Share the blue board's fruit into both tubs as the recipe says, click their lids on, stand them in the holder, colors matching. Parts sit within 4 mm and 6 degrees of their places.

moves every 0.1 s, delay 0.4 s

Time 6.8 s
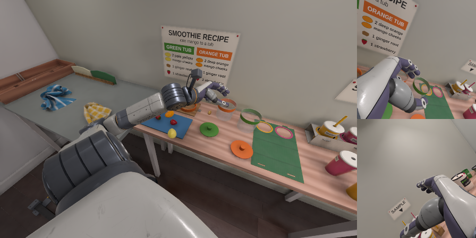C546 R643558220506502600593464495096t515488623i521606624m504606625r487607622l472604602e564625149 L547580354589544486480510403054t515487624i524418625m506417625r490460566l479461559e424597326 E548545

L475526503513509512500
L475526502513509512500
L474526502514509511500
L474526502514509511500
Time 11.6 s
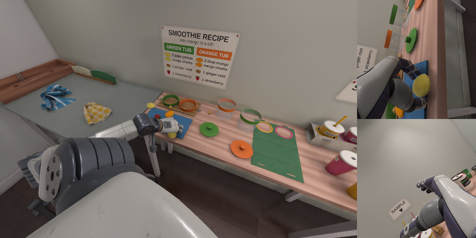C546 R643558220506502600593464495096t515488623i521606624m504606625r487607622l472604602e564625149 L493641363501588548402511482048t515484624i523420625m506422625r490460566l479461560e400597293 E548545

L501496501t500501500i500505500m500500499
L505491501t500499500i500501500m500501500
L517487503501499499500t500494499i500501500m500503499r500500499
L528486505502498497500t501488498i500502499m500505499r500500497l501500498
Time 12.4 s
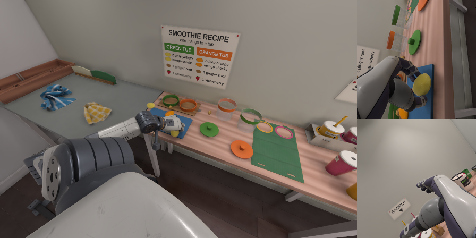C546 R643558220506502600593464495096t515488623i521606624m504606625r487607622l472604602e564625149 L496638364501588548402511482041t515482625i524424626m507428625r490460566l479461560e402598296 E548545

L551483507t500491499r500500497e551519530
L552483507499499499500
L552483507499499498500t500489498i500505499m499506499r500499497l500500498
L552483508498499499500m499507499l500500498
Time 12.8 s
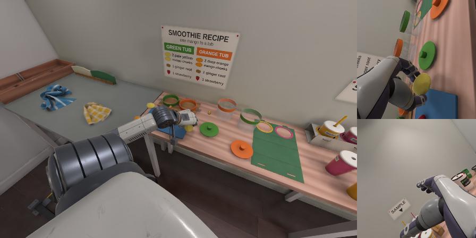C546 R643558220506502600593464495096t515488623i521606624m504606625r487607622l472604602e564625149 L517630367504587549403516479038t516480624i523424625m507429625r490460562l479461556e415606307 E548545

L551484507498499499500t500488498i500506499r500499498l500499498
L551485507498499499500m500507498r500499498
L552486507497499500500
L553486507497499500500
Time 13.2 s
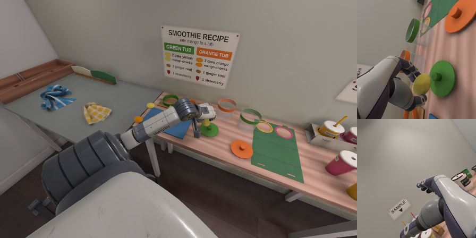C546 R643558220506502600593464495096t515488623i521606624m504606625r487607622l472604602e564625149 L539624370504588547404516477038t516480624i523425625m506429625r490460559l479461554e438613319 E548545

L553488506496499501500r500498499l500499499
L553489506496499501500
L552491507495499501500
L552494507494499502500
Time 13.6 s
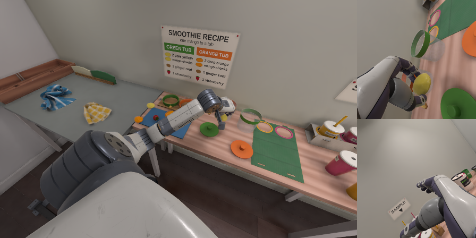C546 R643558220506502600593464495096t515488623i521606624m504606625r487607622l472604602e564625149 L561618373503590544404515475037t515479624i524425625m506430626r490459557l479460552e462614326 E548545

L547500506493498503500
L540505505492498503500
L528512504491498503500
L516517503492498503500
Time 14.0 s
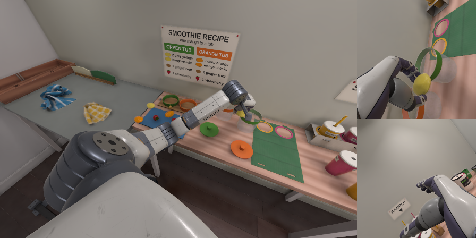C546 R643558220506502600593464495096t515488623i521606624m504606625r487607622l472604602e564625149 L583614376500593537405511472037t515479624i524425625m506430626r490457556l478459551e487608330 E548545

L506518501496499502500
L501514501
L499508500500500500500
L499503500
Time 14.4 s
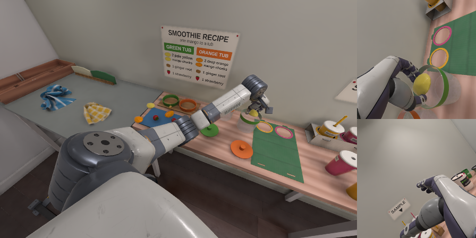C546 R643558220506502600593464495096t515488623i521606624m504606625r487607622l472604602e563625149 L598617378493597525405502468037t515479624i524425625m506430626r490457556l478459551e506598329 E548545

hold
hold
Lt500494499i500503500m500503499
Lt499500500i500501500m500501500
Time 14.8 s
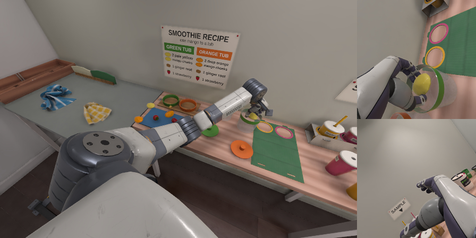C546 R643558220506502600593464495096t515488623i521606624m504606625r487607622l472604602e564625149 L599622378492597523405500468037t515479624i524425625m506430626r490457556l478459551e508598328 E548545

Lt500502500i500498500m500498500
Lt500504500i500496500m500496500
Lt500506500i500493500m500490500r500501502l500501501
Lt500505500i500496500r500503503l501503503
Lt500502500i500499500m500495500r500502506l500501505
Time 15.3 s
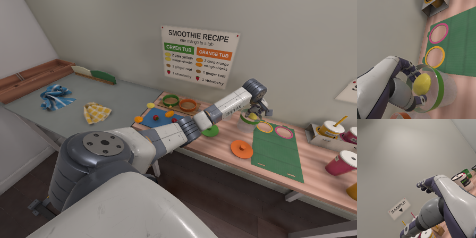C546 R643558220506502600593464495096t515488623i521606624m504606625r487607622l472604602e564625149 L598622378492597523405500468039t515481625i524425626m506429626r490457556l478459551e508598328 E548545

Li500502500r500501504l500501504
Lm500501499r500500503l500500503
Li500501500r500500502
L500496500r500500502l501500502
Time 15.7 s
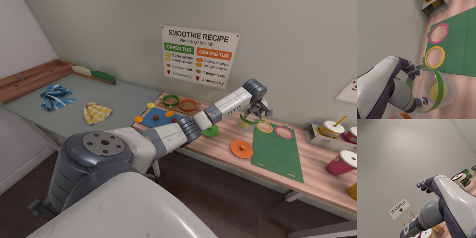C546 R643558220506502600593464495096t515488623i521606624m504606625r487607622l472604602e564625149 L598622378492597523405500468052t515486625i524419626m506420626r490459558l479461553e508598328 E548545

L500489500r500500502
L495486501r500500502l501500502
L487488503501500499500r500500502
L477492505503498497500l500500501
L468495507507496494500
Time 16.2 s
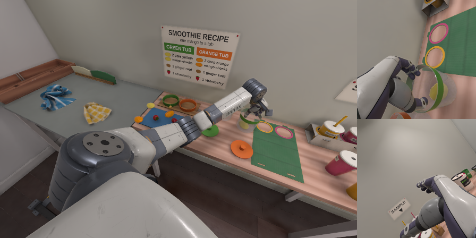C546 R643558220506502600593464495096t515488623i521606624m504606625r487607622l472604602e564625149 L598621378492597523405500468050t515486624i524420626m506421625r490460563l478461557e508598328 E548545

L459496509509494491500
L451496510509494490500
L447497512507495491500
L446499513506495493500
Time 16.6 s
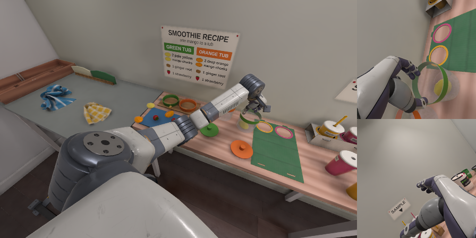C546 R643558220506502600593464495096t515488623i521606624m504606625r487607622l472604602e564625149 L593616379494597525406502467050t515486624i524420626m506421625r490460565l479461559e503599330 E548545

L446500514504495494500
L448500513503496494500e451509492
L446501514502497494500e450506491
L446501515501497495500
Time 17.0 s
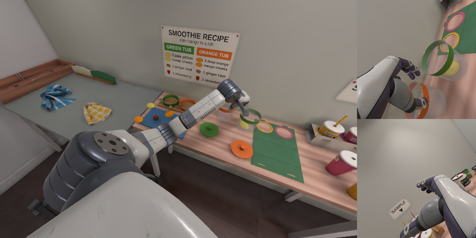C546 R643558220506502600593464495096t515488623i521606624m504606625r487607622l472604602e564625149 L575614383504593537410519461050t515486624i524420626m506421625r490460566l479461559e482610329 E548545

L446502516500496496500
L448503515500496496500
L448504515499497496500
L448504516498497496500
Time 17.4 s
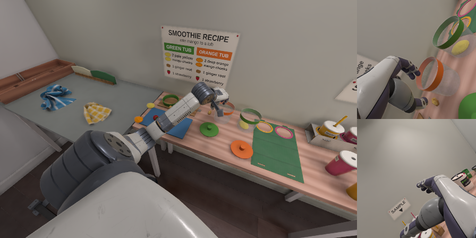C546 R643558220506502600593464495096t515488623i521606624m504606625r487607622l472604602e564625149 L552614389510590542415530457050t515486624i524420626m506421625r490460566l479461559e460614326 E548545

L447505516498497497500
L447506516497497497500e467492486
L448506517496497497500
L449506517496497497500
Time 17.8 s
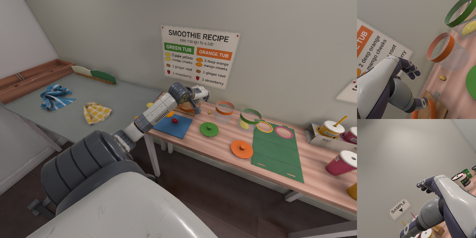C546 R643558220506502600593464495096t515488623i521606624m504606625r487607622l472604602e564625149 L532615395514589543419535453050t515486624i524420626m506421625r490460566l479461559e440612322 E548545

L448507517495497498500
L448509517494496498500
L449509518493496498500
L449511518492496499500
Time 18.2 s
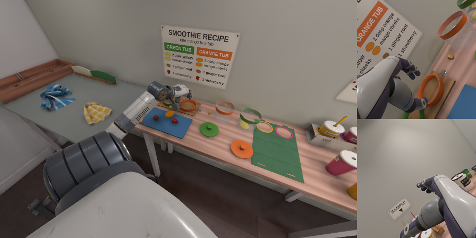C546 R643558220506502600593464495096t515488623i521606624m504606625r487607622l472604602e564625149 L507617402517590539423537448050t515486624i524420626m506421625r490460566l479461559e426608316 E548545

L450511518491496499500
L451512519490496499500
L453512518488495500500
L457512517486495501500
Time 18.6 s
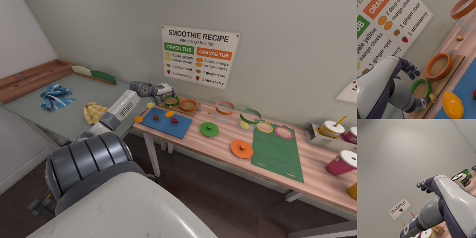C546 R643558220506502600593464495096t515488623i521606624m504606625r487607622l472604602e564625149 L485621409519593532427535441050t515486624i524420626m506421625r490460566l479461559e417603313 E548545

L465512515485495502500
L473512513484495502500
L480510511485495503500
L488508507487495503500
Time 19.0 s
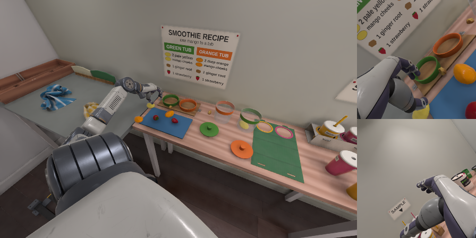C546 R643558220506502600593464495096t515488623i521606624m504606625r487607622l472604602e564625149 L464626417519596519432527432050t515486624i524420626m506421625r490460566l479461559e415599316 E548545

L493506504491496503500
hold
hold
L501500499500500500500
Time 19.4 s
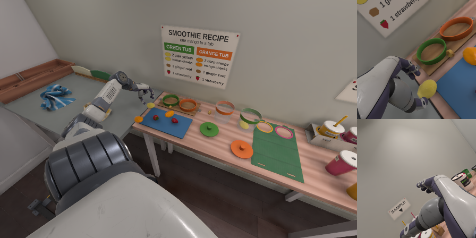C546 R643558220506502600593464495096t515488623i521606624m504606625r487607622l472604602e564625149 L452631421516599498436509423050t515486624i524420626m506421625r490460566l479461559e417590325 E548545

hold
L503503500t500503500i500497500m500496501
L508507501500501499500
L512513502500501498500m500497500
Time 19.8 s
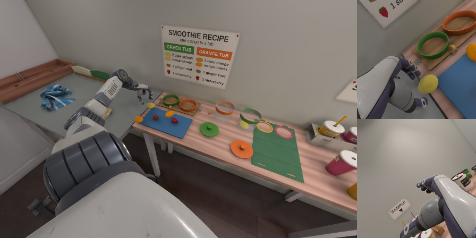C546 R643558220506502600593464495096t515488623i521606624m504606625r487607622l472604602e564625149 L450632422514599491439501421050t515486624i524420626m506421625r490460566l479461559e418587328 E548545

L511518502
L507520501501500499500
L504518500
L501512500
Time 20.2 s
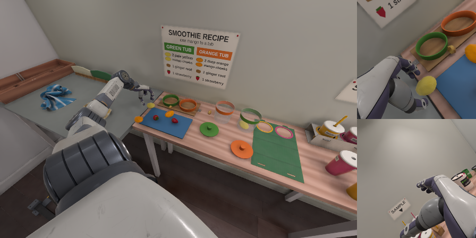C546 R643558220506502600593464495096t515488623i521606624m504606625r487607622l472604602e564625149 L452634422515598491438502421056t515488624i524418626m506417626r490460566l479461559e419588328 E548545

L500505500
hold
hold
hold
